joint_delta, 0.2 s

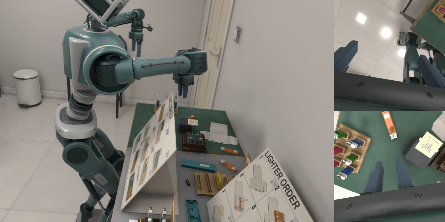R joints 101 14 -105 94 -87 73 59, 462 5 160, 13 5 -99, 34 -94 0, 23. L joints 108 89 -83 128 -74 109 -139, 298 367 280, 0 0 -100, 0 -100 0, 110. Torso joints 403. Base. Camera -103 -1137 708, 35 82 -46, 93 -34 11

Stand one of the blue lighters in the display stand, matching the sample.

R500503500501500499499500 L500496500500501501504500 B499513512
